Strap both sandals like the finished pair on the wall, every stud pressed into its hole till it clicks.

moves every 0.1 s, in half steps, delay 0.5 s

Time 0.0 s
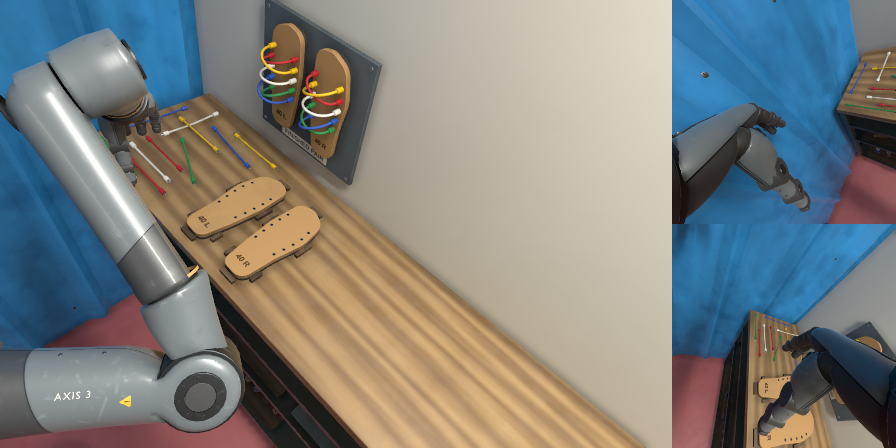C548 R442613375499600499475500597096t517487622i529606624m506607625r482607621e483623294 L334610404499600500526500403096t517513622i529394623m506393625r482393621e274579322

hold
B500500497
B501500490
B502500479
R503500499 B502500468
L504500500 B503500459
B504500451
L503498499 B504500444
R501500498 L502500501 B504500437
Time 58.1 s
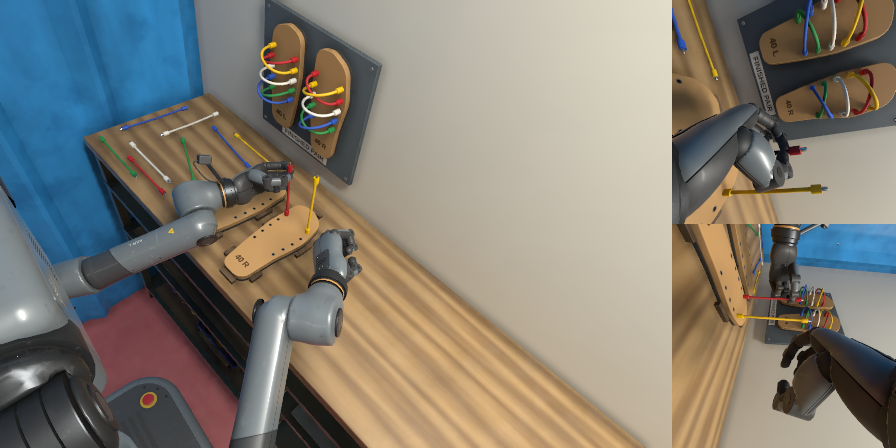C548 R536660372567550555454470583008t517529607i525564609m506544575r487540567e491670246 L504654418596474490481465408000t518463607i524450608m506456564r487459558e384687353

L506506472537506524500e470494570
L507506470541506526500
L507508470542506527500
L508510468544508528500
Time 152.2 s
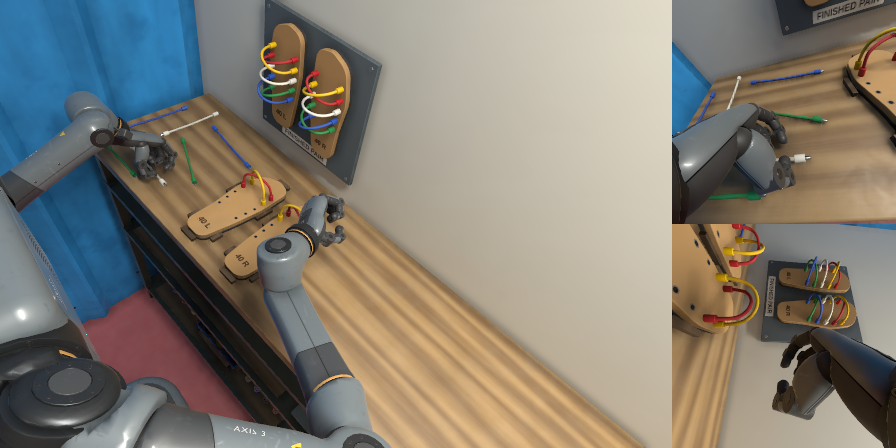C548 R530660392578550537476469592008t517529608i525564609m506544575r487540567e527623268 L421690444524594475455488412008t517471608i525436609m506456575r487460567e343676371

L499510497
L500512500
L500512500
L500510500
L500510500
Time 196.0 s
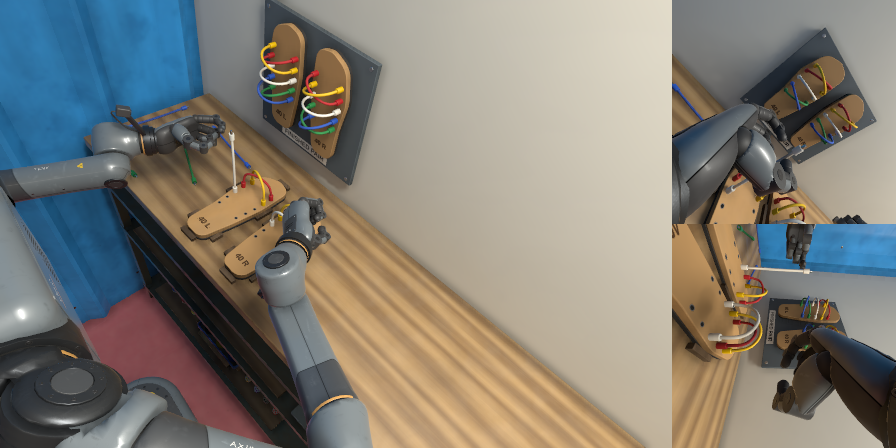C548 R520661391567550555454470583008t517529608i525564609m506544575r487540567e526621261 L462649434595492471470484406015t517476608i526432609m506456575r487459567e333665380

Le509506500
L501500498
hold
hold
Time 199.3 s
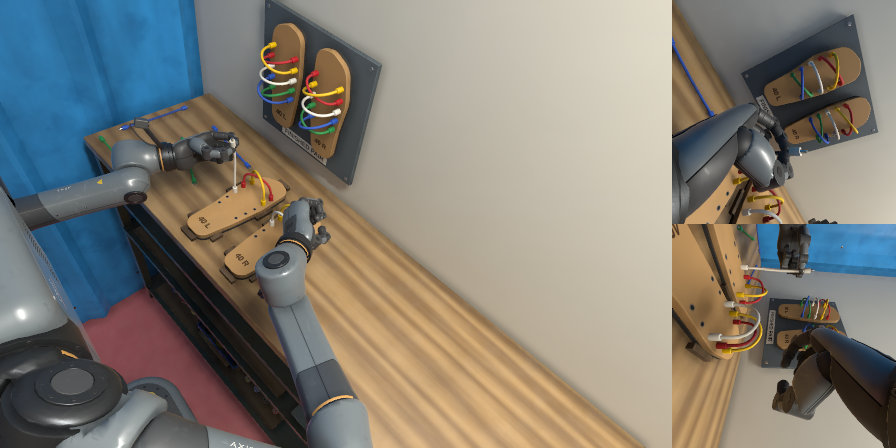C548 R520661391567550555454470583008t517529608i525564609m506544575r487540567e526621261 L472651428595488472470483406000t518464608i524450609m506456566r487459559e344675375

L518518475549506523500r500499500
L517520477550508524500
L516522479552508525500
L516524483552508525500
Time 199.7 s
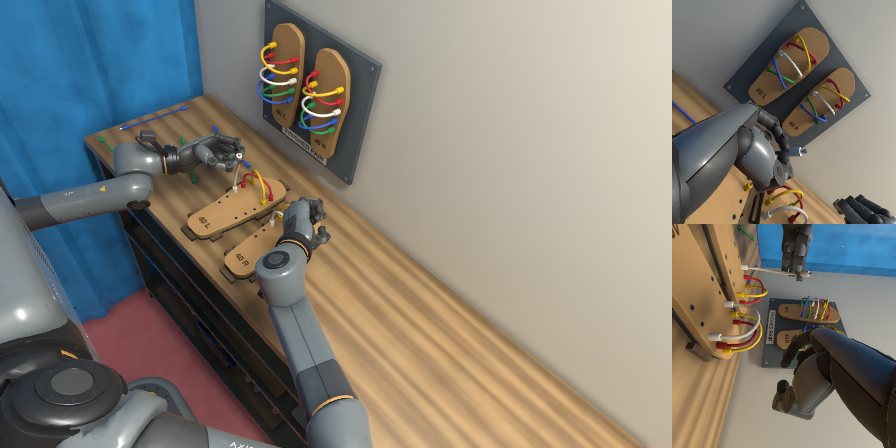C548 R520660391567550555454469583008t517529608i525564609m506544575r487540567e526621261 L476654422594514470469509406000t518464608i524450609m506455563r487458557e344674380

L514524487554508526500
L512524490555510524500e502470551
L511524492553512524500e502464556
L512524495552512525500e508462554
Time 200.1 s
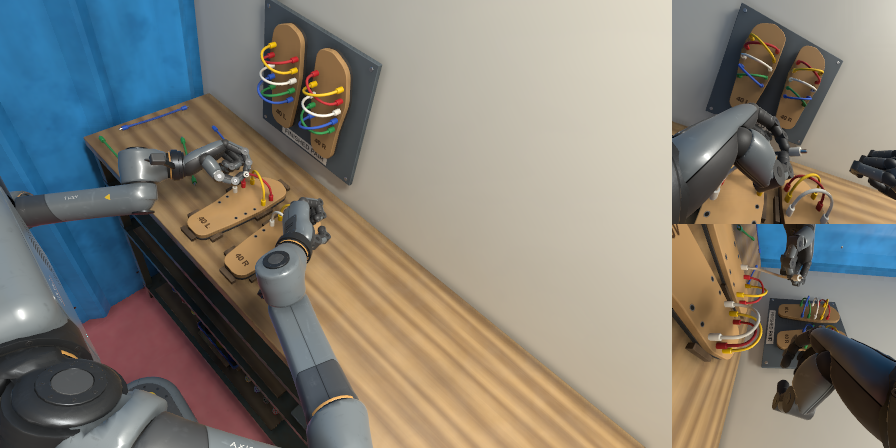C548 R520661391567550555454469583008t517529608i525564609m506544575r487540567e526621261 L480659417588541477461537416000t518464608i524450610m506455563r486457557e345671386

L510522498554512526500t502484491i499515488
L508520502552514525500t502485492i499514490
L507520504550514524500
L506518506551514523500t503482490i499516487
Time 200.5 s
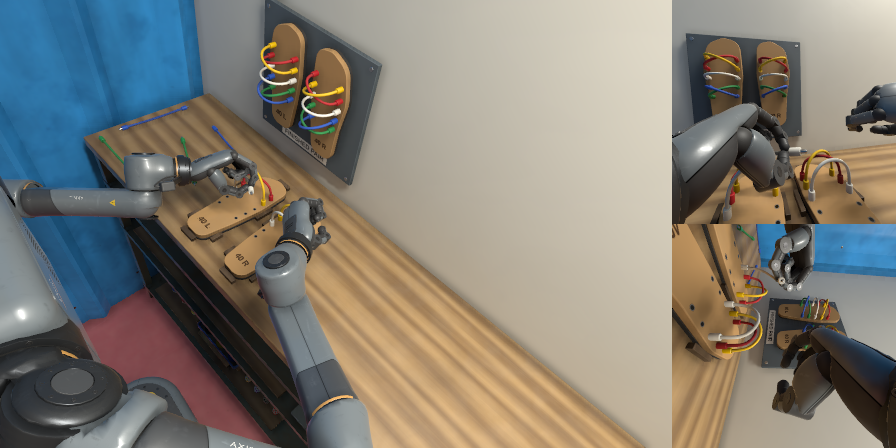C548 R520661391567550555454469583008t517529608i525564609m506544575r487540567e526621261 L483665415577563494446559440000t518463608i524450610m506455563r486457557e345666396

L505516507550514522500t502485492i499514490
L506514510547514523500
L506512510545516522500t502484491i499515488
L504512509543516521500e519456537
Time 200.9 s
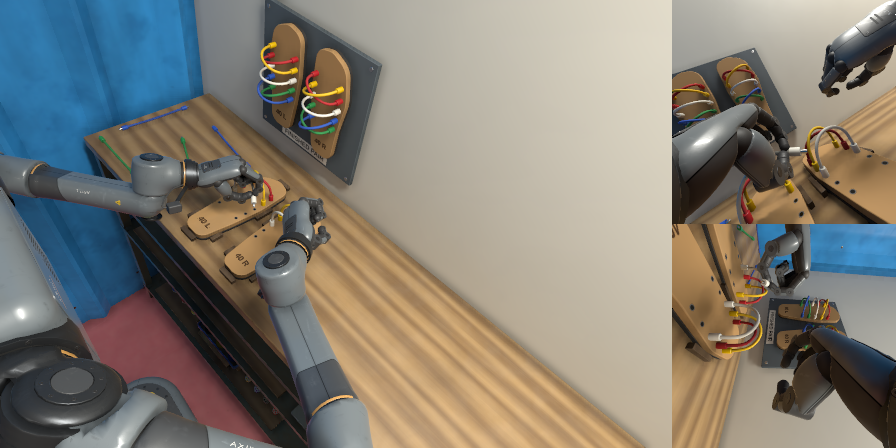C548 R520661391567550555454469583008t517529608i525564609m506544575r487540567e526621261 L484670415564575516430566472000t518463608i524450610m506455563r486457557e348657407

L503510511542514520500t502485492i499514490e519460533
L503506511538514518500t502484491i499515488e518466525
L504506509535514516500e517470520
L503506511533512515500t502485492i499514490e516472517
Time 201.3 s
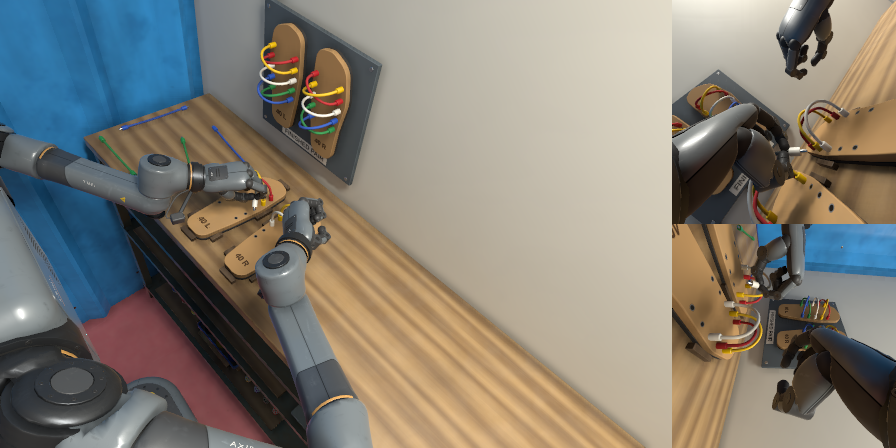C548 R520661391567550555454469583008t517529608i525564609m506544575r487540567e526621261 L485674418554575539418557504000t518463608i524450610m506455563r486457557e352648416

L503504508527510512500e513478514
L502502505517508507500t502484491i499515488
hold
hold
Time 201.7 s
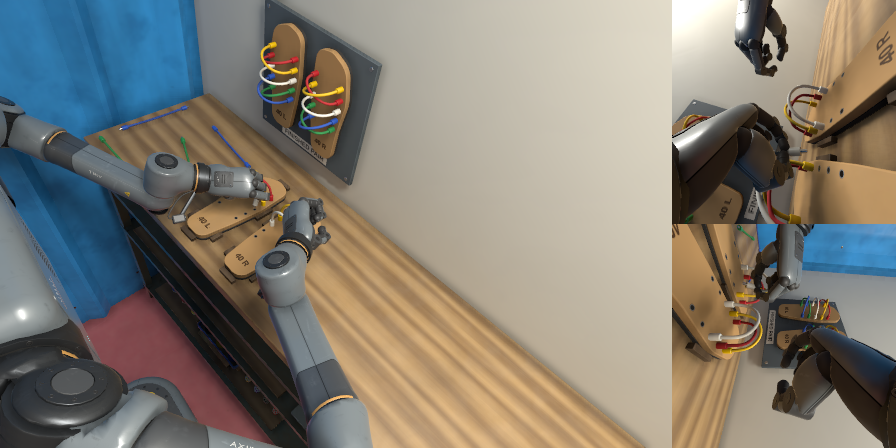C548 R520661391567550555454470583008t517529608i525564609m506544575r487540567e526621261 L486676421549567556413540528000t518463608i524450610m506455563r486457557e356641422

Lt502485492i499514490
hold
L500500500505500496500
L498500499511500492500
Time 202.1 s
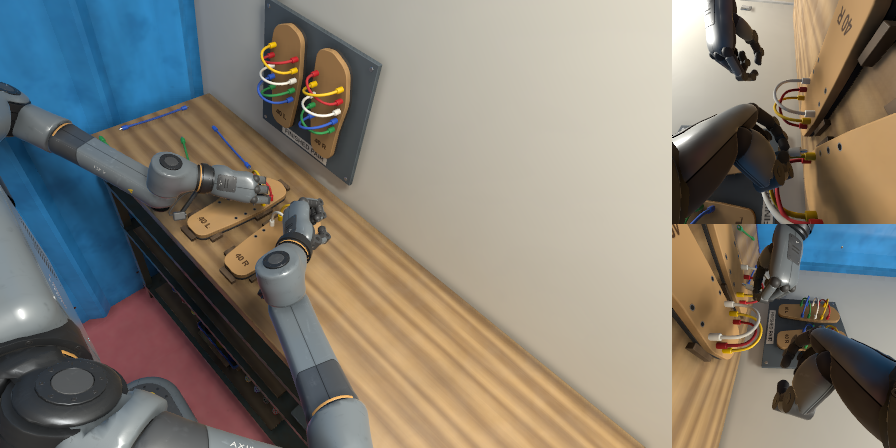C548 R520661391567550555454469583008t517529608i525564609m506544575r487540567e526621261 L486677423548560564413528540000t518463608i524450610m506455563r486457557e357638424

L496506498512498490500
L498510499512498490500
L499512497508500493500
L500510500
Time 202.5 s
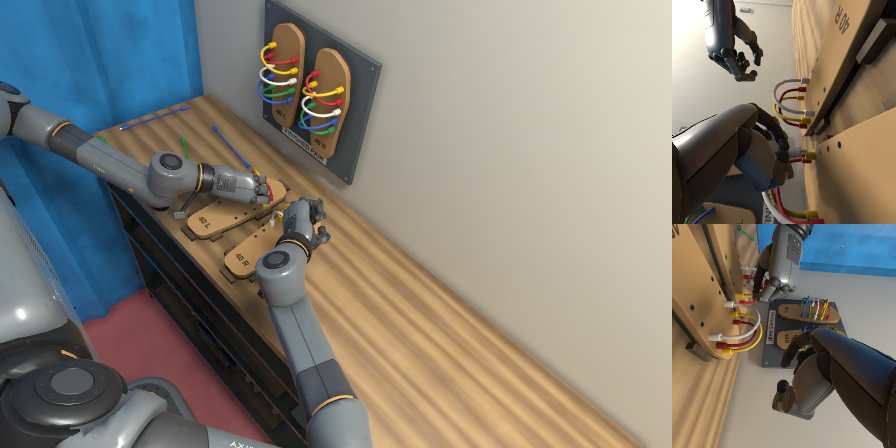C548 R520661391567550555454469583008t517529608i525564609m506544575r487540567e526621261 L487676423549559564413529540000t518463608i524450610m506455563r486457557e357639423

L500510500
L500510500
L500508500
L500508500
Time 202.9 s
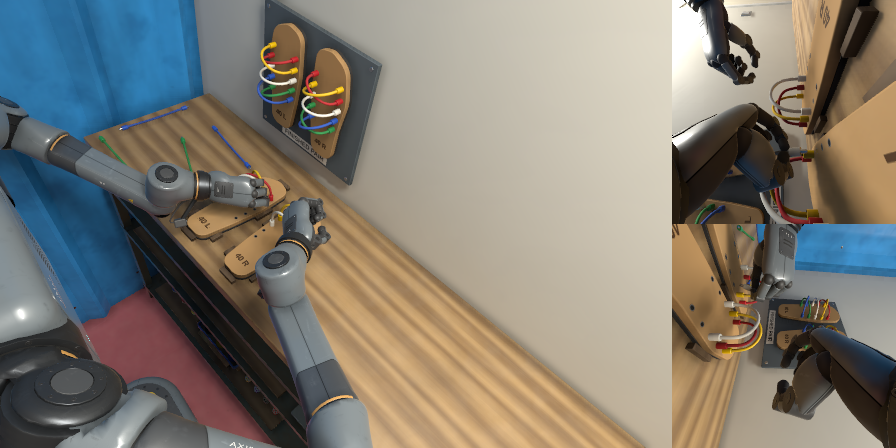C548 R520661391567550555454469583008t517529608i525564609m506544575r487540567e526621261 L486678423552550569415531542000t518463608i524450610m506455563r486457557e355645419

L500508500
L500506500
L496504498499500502500
L494504494495500504500t502484491i499515488
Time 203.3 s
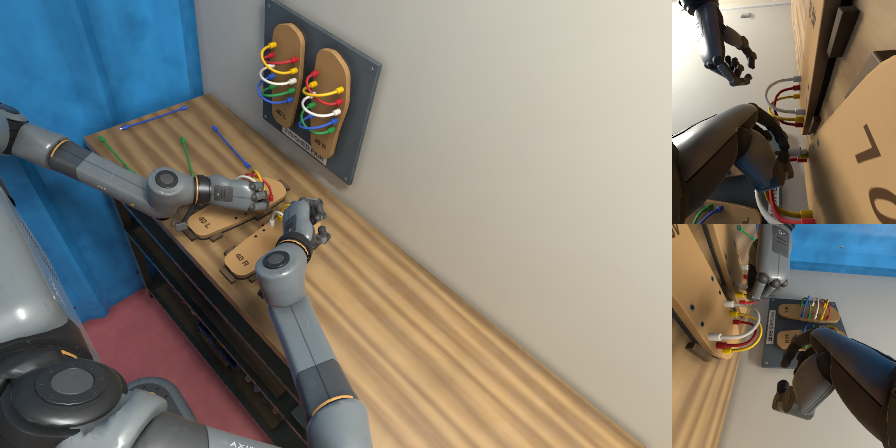C548 R520661391567550555454469583008t517529608i525564609m506544575r487540567e526621261 L486680423552550569415531542000t518463608i524450610m506455563r486457557e355647419

L492506494495500504500t503481489i499518486
L490508493495500504500t503478487i498520483
L491510495495500504500t504476484i498522480
Lt504474482i498524478
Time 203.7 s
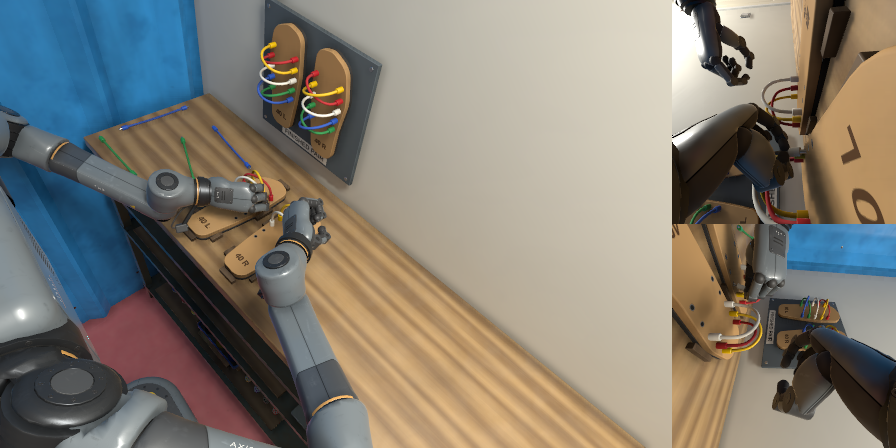C548 R520661391567550555454469583008t517529608i525564609m506544575r487540567e526621261 L486681422552550569415531542000t518463608i524450610m506455563r486457557e355647418

L496508500t505472479i498526475
hold
hold
L493512501
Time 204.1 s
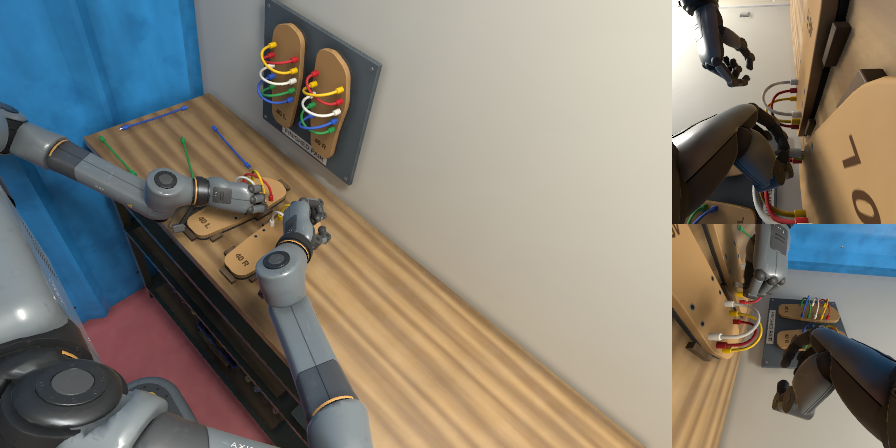C548 R520661391567550555454469583008t517529608i525564609m506544575r487540567e526621261 L485681421551553567414530541000t518463608i524450610m506455563r486457557e355646419

L493516501
L495520502t505472479
L495522502
L495520502
hold
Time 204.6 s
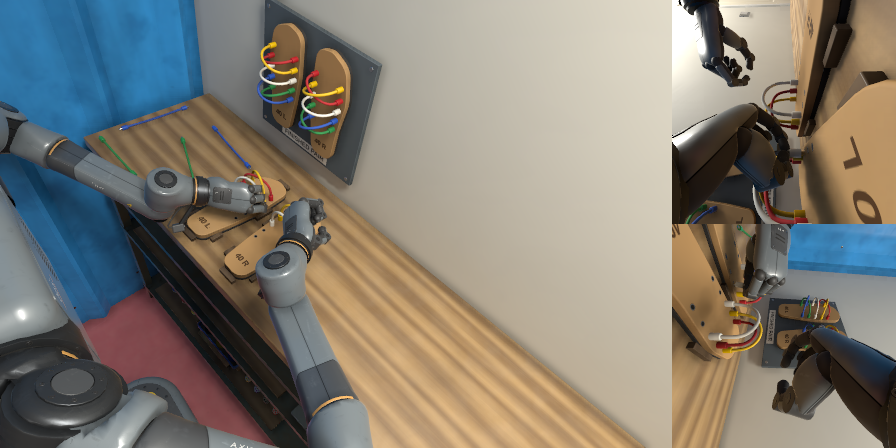C548 R520661391567550555454469583008t517529608i525564609m506544575r487540567e526621261 L485681421551554567414530541000t518463608i524449610m506455563r486457557e355646419

hold
R514492507500496500500 L495506502t504475482i498524478m500500501r500501501
R530480516500492500500 L495500502t502487491i499511489m500501505r500502504
R551466523497486501500 L496498500t500502498i501494498m500502508r500500506
